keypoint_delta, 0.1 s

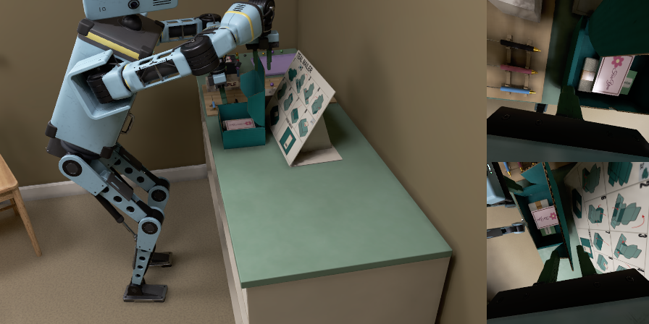R 39 633 1650, -1 100 0, 99 0 12, 33. L -113 830 1805, 15 98 -9, 12 -11 -99, 0. Base. Camera 918, -2 53 85, 100 5 0

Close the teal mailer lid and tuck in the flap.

R500523499505500501495500499 L501507500499500500500500500 B500500500
